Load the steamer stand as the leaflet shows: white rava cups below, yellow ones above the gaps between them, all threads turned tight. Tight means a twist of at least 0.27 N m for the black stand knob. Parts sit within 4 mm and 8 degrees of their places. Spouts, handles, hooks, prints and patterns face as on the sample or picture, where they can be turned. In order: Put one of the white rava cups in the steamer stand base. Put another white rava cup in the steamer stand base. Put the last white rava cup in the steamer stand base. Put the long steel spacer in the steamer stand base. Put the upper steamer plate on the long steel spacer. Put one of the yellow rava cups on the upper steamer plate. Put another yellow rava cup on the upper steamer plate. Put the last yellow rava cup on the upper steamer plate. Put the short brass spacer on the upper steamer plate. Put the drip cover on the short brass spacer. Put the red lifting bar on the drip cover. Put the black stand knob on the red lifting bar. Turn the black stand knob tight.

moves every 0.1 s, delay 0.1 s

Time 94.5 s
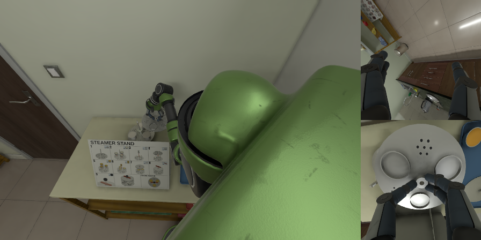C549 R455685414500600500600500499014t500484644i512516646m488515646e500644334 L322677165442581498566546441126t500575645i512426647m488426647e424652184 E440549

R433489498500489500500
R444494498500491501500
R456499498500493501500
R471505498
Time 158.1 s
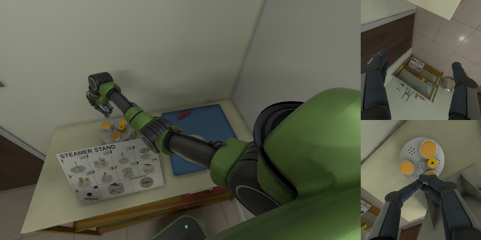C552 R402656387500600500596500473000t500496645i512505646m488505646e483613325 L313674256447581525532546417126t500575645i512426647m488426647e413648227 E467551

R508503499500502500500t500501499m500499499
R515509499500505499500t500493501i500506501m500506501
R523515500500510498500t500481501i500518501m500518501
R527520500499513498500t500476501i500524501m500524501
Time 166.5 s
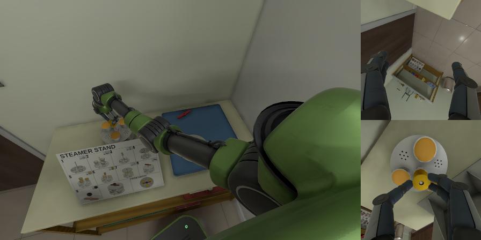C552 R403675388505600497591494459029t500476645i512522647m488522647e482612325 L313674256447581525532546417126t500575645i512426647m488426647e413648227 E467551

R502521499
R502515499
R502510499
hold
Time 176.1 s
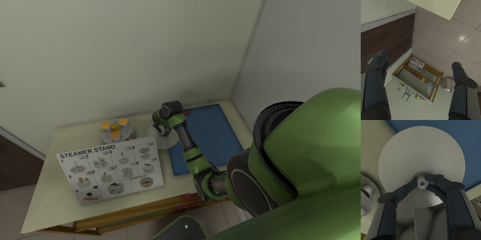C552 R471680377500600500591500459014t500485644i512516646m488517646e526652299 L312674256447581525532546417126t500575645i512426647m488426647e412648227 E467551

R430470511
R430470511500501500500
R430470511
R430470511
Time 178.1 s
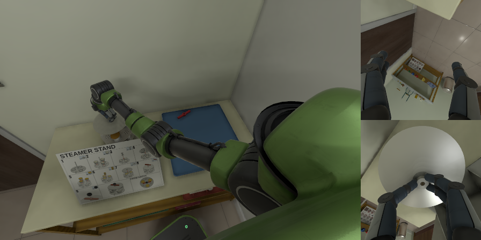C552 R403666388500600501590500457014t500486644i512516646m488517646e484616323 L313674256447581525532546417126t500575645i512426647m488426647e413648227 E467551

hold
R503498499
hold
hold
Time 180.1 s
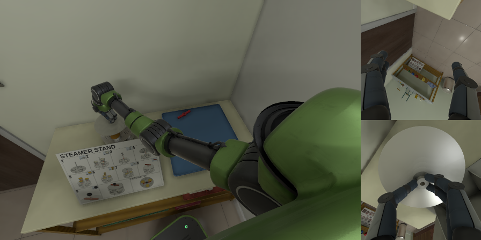C552 R403669388502600500590498457014t500485644i512515646m488517646e483615324 L313674256447581525532546417126t500575645i512426647m488426647e413648227 E467551

R502505500
R502511499
R502519499
R502523499
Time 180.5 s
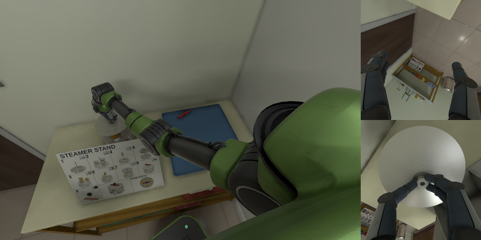C552 R403671388502600500590498457014t500485645i512515646m488516646e483615324 L313674256447581525532546417126t500575645i512426647m488426647e413648227 E467551

R502522499
R502517499
R502512499
R502508499
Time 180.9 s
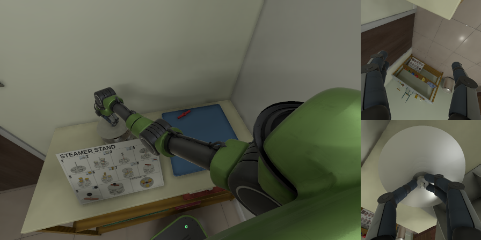C552 R403678388502600499590498457014t500485645i512515646m488516646e483614324 L313674256447581525532546417126t500575645i512426647m488426647e413648227 E467551

hold
hold
hold
hold
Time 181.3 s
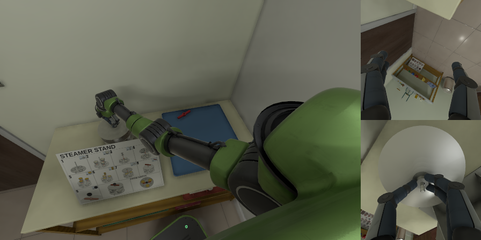C552 R403679388502600500590498457014t500485645i512515646m488516646e483614324 L313674256447581525532546417126t500575645i512426647m488426647e413648227 E467551

R502499500t500511495i500490496m500489496
R502499500500499500500t500504499i500496499m500496499
Rt500499500i500501500m500501500
R502499499t500498500i500502500m500502500
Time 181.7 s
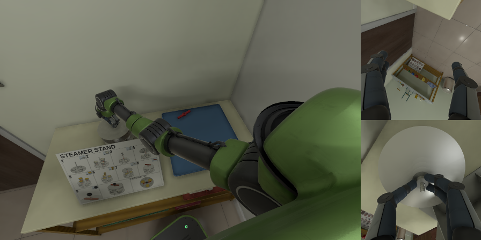C552 R403680388502600500590498457015t500484645i512515646m488516646e483614324 L313674256447581525532546417126t500575645i512426647m488426647e413648227 E467551

Rt500497500i500503500m500503500
Ri500503500m500503500
Rt500498500
Rt500498500
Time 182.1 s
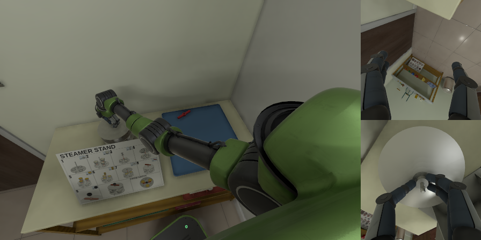C552 R403680388502600500591498458022t500481645i512519646m488520646e483614324 L313674256447581525532546417126t500575645i512426647m488426647e413648227 E467551

Rt500498500i500501500
R502498499t500496500i500503500m500502500
R502493499t500490500i500510500m500509500
R503486500
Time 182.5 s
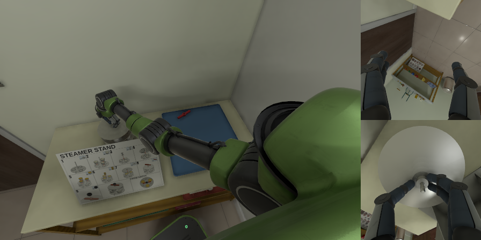C552 R403679388502600500591498458027t500477645i512521646m488522646e483614324 L313674256447581525532546417126t500575645i512426647m488426647e413648227 E467551

R512480503
R523478509500501500500
R540486516500502500500
R554496522500503500500
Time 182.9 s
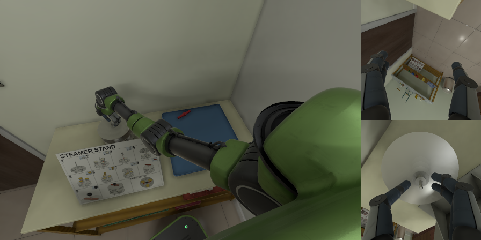C552 R405675389502600500591498458043t500470645i512529646m488529646e485616324 L313674256447581525532546417126t500575645i512426647m488426647e413648227 E467551

R563505526500504500500
R567511528500505500500
R568514528500506500500
R568516528500507500500
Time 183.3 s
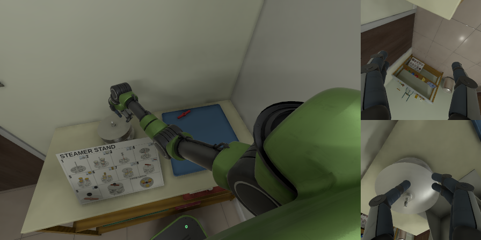C552 R425676398502600500589498454043t500470645i512530646m488530646e498627325 L313674256447581525532546417126t500575645i512426647m488426647e413648227 E467551

R567516528500507501500
R567516528500507501500
R568517528500507500500
R568517528500507500500
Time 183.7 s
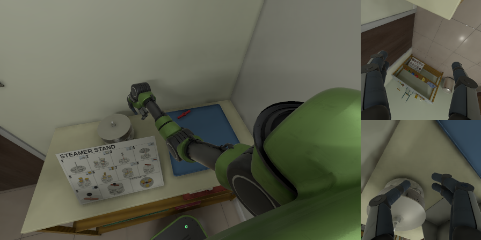C552 R445681407501600499585499447043t500470645i512530646m488530646e508632326 L313674256447581525532546417126t500575645i512426647m488426647e413648227 E467551

R568517528501507500500
R567517527501507500500
R567517527501507500500
R567516528500507500500
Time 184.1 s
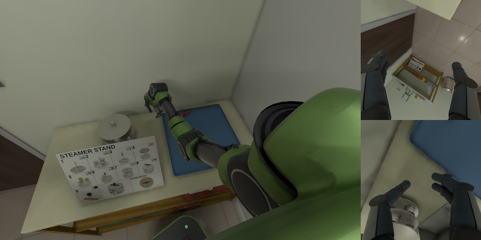C552 R463686415501600500581499442043t500470645i512530646m488530646e515635327 L312674256447581525532546417126t500575645i512426647m488426647e412648227 E467551

R567517528500507501500
R567518528500507501500
R566519527501506500500
R565520527501506500500
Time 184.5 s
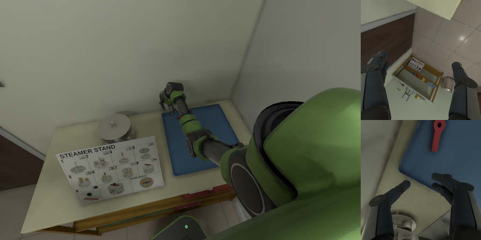C552 R486692425500600500576500435043t500470645i512530646m488530646e526634331 L312674256447581525532546417126t500575645i512426647m488426647e412648227 E467551

R559521524501505500500
R552521521500504500500
R538520515500503500500
R526517509
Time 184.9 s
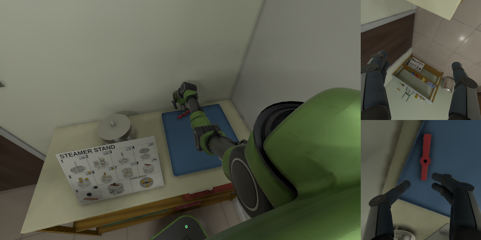C552 R504699433500600500572500431043t500470645i512530646m488530646e532631336 L312673256447581525532546417126t500575645i512426647m488426647e412648227 E467551

R514512504
hold
hold
hold
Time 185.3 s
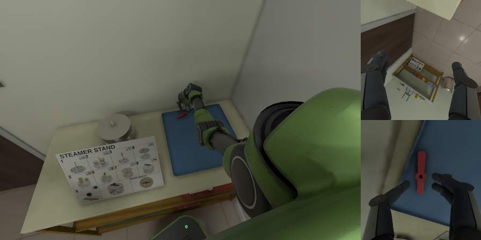C552 R508703434500600500572500430043t500470645i512530646m488530646e533629338 L312673256447581525532546417126t500575645i512426647m488426647e412648226 E467551

hold
hold
hold
R499499499
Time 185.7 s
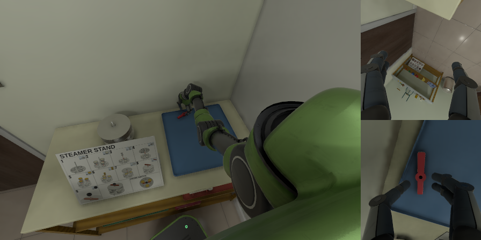C552 R509703435500600500572500430043t500470645i512530646m488530646e533629338 L312673256447581525532546417126t500575645i512426647m488426647e412648227 E467551

R498499499
hold
hold
hold
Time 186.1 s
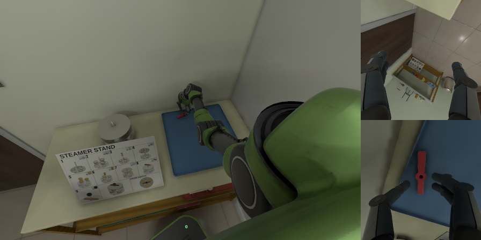C552 R508703435500600500572500430043t500470645i512530646m488530646e533629338 L312673256447581525532546417126t500575645i512426647m488426647e412648226 E467551

hold
R500505499t500504500i500496500m500496500
R499510500
R499515500t500504500i500496500m500496500
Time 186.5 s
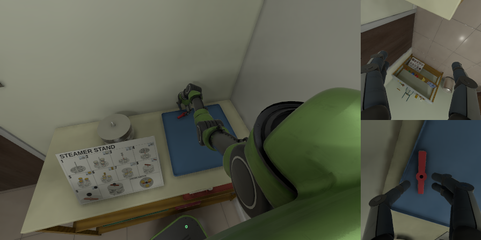C552 R508704435500600500572500430040t500471645i512528646m488528646e533629339 L312673256447581525532546417126t500575645i512426647m488426647e412648226 E467551

R500517500500501500500t500504500i500496500m500496500
R501515499t500504500i500496500m500496500
R501512499t500504500i500496500m500496500
Rt500504500i500496500m500496500
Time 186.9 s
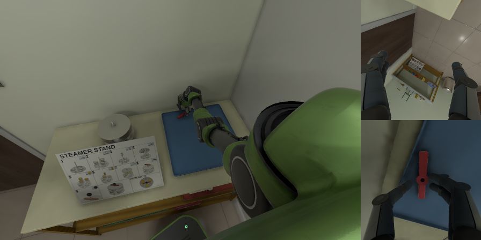C552 R508708435500600500571500430031t500476645i512524646m488524646e532627341 L312673256447581525532546417126t500575645i512426647m488426647e412648226 E467551

R501503499t500504500i500496500m500496500
Rt500504500i500496500m500496500
Rt500504500i500496500m500496500
Rt500501500i500499500m500496500
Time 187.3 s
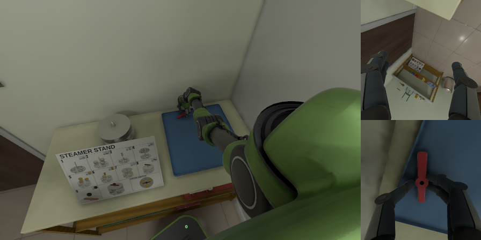C552 R508710435500600500571500430021t500481645i512519646m488519646e532625342 L312673256447581525532546417126t500575645i512426647m488426647e412648226 E467551

Rt500498500i500501500m500496500
Rt500502500i500498500m500499500
Rt500507498i500495499m500497499
R500498498m500498499
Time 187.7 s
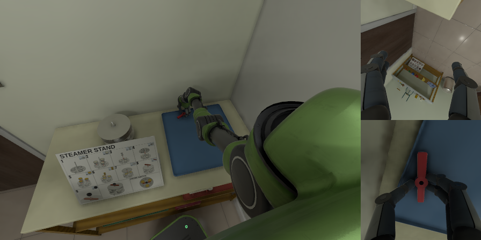C552 R508710435500600500571500430020t500481645i512519647m488517647e532625342 L312673256447581525532546417126t500575645i512426647m488426647e412648227 E467551

R500491498t500505498i500496499
R500482498t500505498i500495498m500497498
R500468496t500506498i500494498m500495498
R501455493
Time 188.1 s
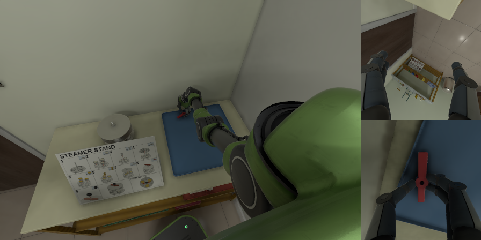C552 R508708435500600500571500430019t500482645i512519646m488517646e532628339 L312673256447581525532546417126t500575645i512426647m488426647e412648226 E467551

R502442487t500507498
R502433483i500493498
R502429479t500508497m500494498
R502427477t500509497i500491497m500493498
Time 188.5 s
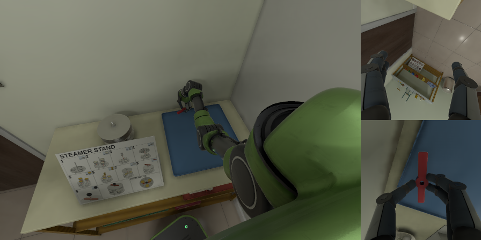C552 R508693432500600500571500430018t500482645i512519646m488517646e533633334 L312673256447581525532546417126t500575645i512426647m488426647e412648226 E467551

R502427476
R502428476
R502434479
R501442481
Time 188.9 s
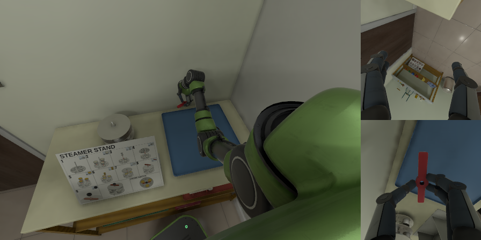C552 R508668425500600501571500430018t500483645i512518646m488517646e533637330 L312673256447581525532546417126t500575645i512426647m488426647e412648227 E467551

R501456485
R501468489
R501481493
hold
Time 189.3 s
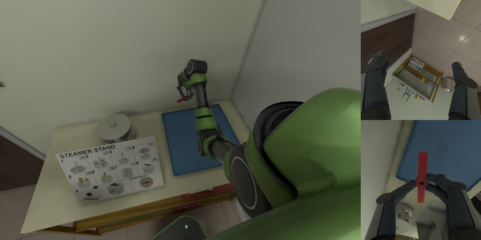C552 R508654420500600500571500430018t500483645i512518646m488516646e533636331 L312674256447581525532546417126t500575645i512426647m488426647e412648227 E467551

hold
R501498499
hold
hold
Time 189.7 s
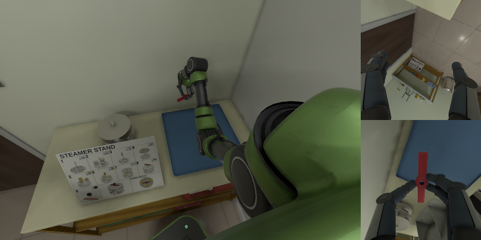C552 R508653420500600500571500430018t500483645i512518646m488516646e533636331 L312673256447581525532546417126t500575645i512426647m488426647e412648227 E467551

hold
hold
B500505500
B501513500
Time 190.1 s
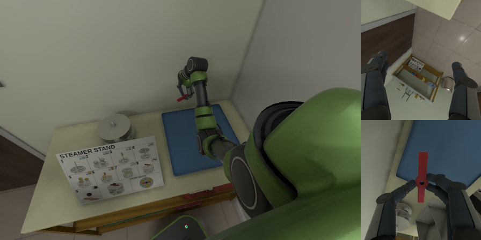C552 R508653420500600500571500430018t500483645i512518646m488516646e533636331 L312673256447581525532546417126t500575645i512426647m488426647e412648226 E467551

B503522500
B504531500
B504539500
B504547500
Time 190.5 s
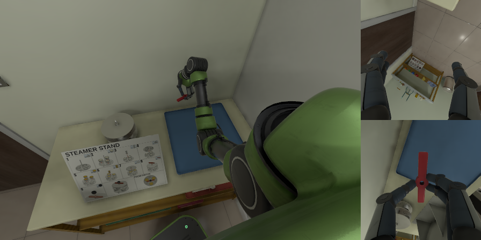C552 R505655414500600500571500429018t500483645i512518646m488516646e527638324 L309675251447581525531546417126t500575645i512426647m488426647e406650220 E467551

B505553500
B506558500
B507562499
B507565499
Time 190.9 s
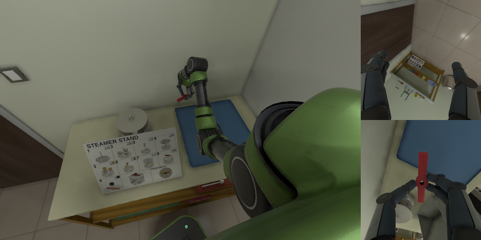C551 R500653416500600500571500429018t500483645i512518646m488516646e521636326 L303674254447581525531546417126t500575645i512426647m488426647e399648222 E467551

B507567500
B507568500
B507567500
B507565500
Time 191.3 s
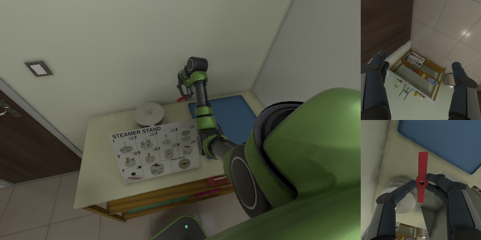C552 R501653418500600500571500430018t500483645i512518646m488516646e522636328 L305674254447581525532546417126t500575645i512426647m488426647e402648223 E467551

B506561500
B506557500
B505551500
B505545500
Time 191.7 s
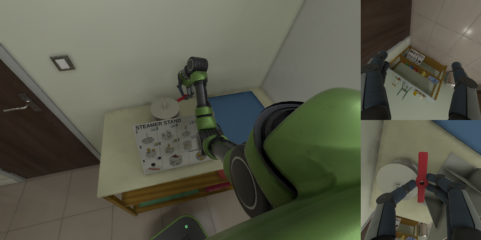C552 R499656416501600500571500430018t500483645i512518646m488516646e522639326 L304677252448581525532546417126t500575645i512426647m488426647e402651221 E467551

B504537500
B503529500
B502521500
B501512500
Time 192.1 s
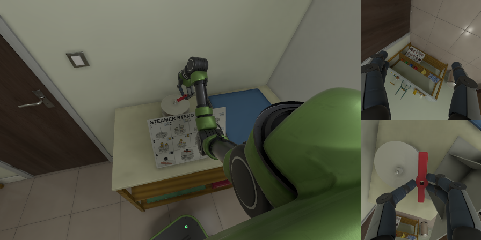C552 R503654413501600500570500429018t500483645i512518646m488516646e527637324 L305676252448581525531546417126t500575645i512426647m488426647e405650221 E467551

hold
hold
hold
hold
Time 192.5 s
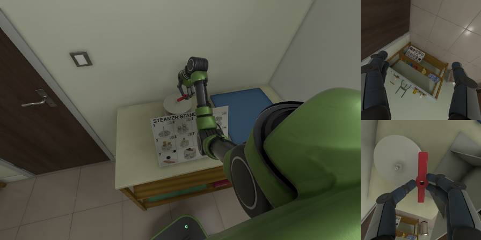C552 R512652420500600500570500429018t500483645i512518646m488516646e536634331 L314672258448581525531546417126t500575645i512426647m488426647e414647227 E467551

hold
hold
R498495500
R497492504500501500500
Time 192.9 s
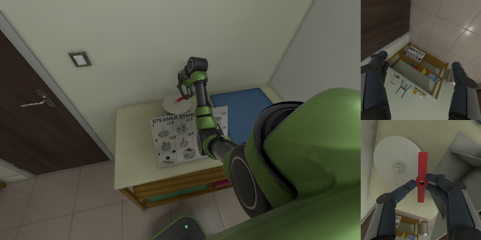C552 R510652419500600500570500429018t500483645i512518646m488516646e534634330 L313672257448581525531546417126t500575645i512426647m488426647e412647226 E467551

R492495511500504500500
R485502518500508500500
R479512525500513500500
R476518528501517500500
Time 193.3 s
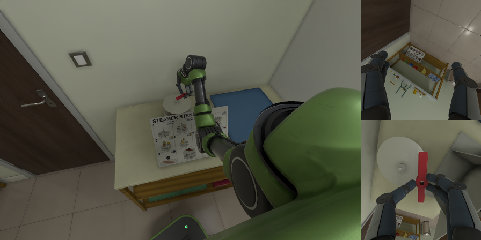C552 R507651423500600499567499426018t500483645i512518646m488516646e532631334 L313672257448581525531546417126t500575645i512426647m488426647e413647227 E467551

R476524528501518500500
R478526525501518500500
R483527520501515500500
R488524515501511500500
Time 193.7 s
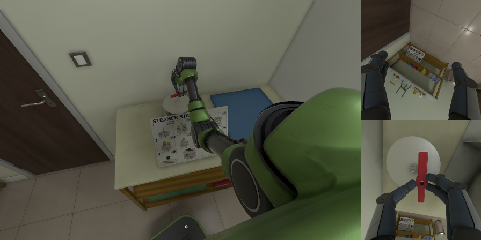C552 R500658432500600499552499414018t500483645i512518646m488516646e528627337 L313672257448581525531546417126t500575645i512426647m488426647e413647227 E467551

R493521508
R497516504
R499511501
R500505500501501501500
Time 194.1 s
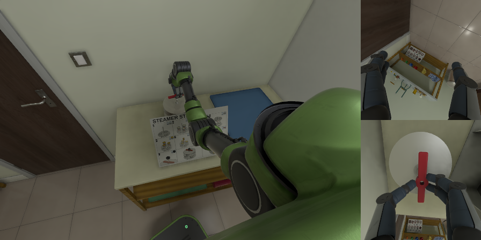C552 R498665435501600500545499411018t500483645i512518646m488516646e527627337 L313672257448581525531546417126t500575645i512426647m488426647e413647226 E467551

hold
hold
hold
hold
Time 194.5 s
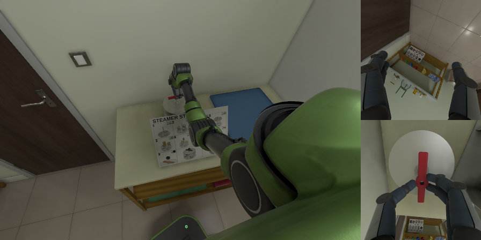C552 R497666435500600500545500410018t500483645i512518646m488516646e527627337 L313672257448581525531546417126t500575645i512426647m488426647e413647227 E467551

hold
hold
R502499499
hold
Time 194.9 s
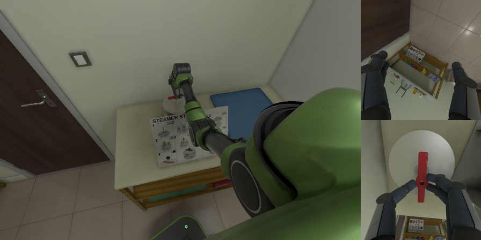C552 R498666435500600500545500410018t500483645i512518646m488516646e527627337 L313672257448581525531546417126t500575645i512426647m488426647e413647227 E467551

hold
hold
R501502499499498499500
R502506500499496498500
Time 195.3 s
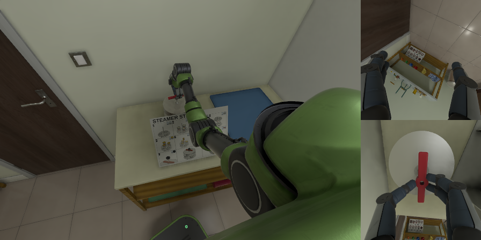C552 R498666435500600500545500411018t500483645i512518646m488516646e527627337 L313672257448581525531546417126t500575645i512426647m488426647e413647227 E467551

R502508500499496498500
R502508500
R501506499
R501504499
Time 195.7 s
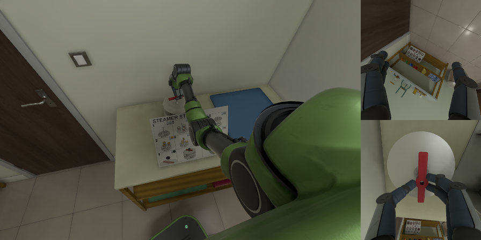C552 R498669435502600499548498412018t500483645i512518646m488516646e527627337 L313672257448581525531546417126t500575645i512426647m488426647e413647227 E467551

hold
hold
hold
R501505499
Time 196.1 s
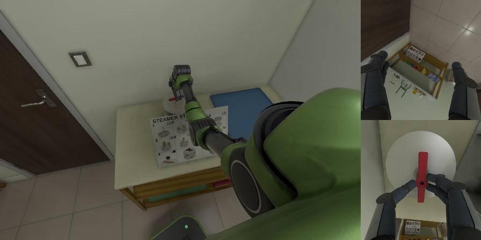C552 R498670435502600499548498412018t500483645i512518646m488516646e527627337 L313672257448581525531546417126t500575645i512426647m488426647e413647227 E467551

R501509499
R501512499
R500512499500499500500
R500510499
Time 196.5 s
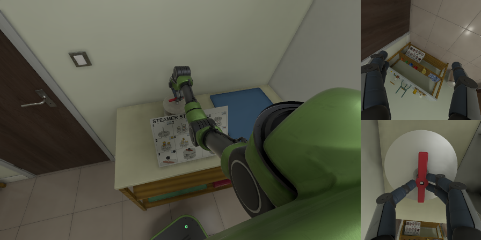C552 R498672435502600499548498412018t500483645i512518646m488516646e527627337 L313672257448581525531546417126t500575645i512426647m488426647e413647227 E467551

R500508499
hold
hold
hold
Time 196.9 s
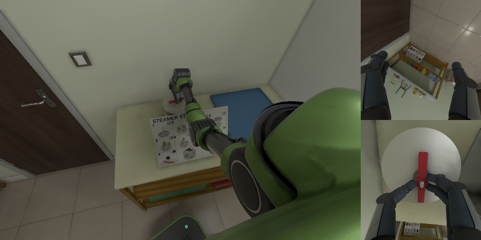C552 R498675435502600499549498413018t500483645i512518646m488516646e527627337 L313672257448581525531546417126t500575645i512426647m488426647e413647227 E467551

Rt500508498i500490496
hold
hold
Rt500504499i500495499m500497499
